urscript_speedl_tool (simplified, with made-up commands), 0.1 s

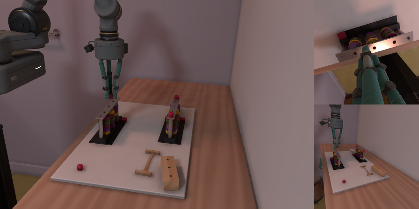R -157 352 950, 0 100 -1, 29 0 -96, 16. Base. Camera 504, 1 38 93, 100 -3 0

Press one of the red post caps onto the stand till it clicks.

speedl(in_tool([0.069, -0.156, 0.002, -0.01, 0.03, -0.15]), a=5)
rq_move(255)
set_base([0.000, 0.000, 0.00])
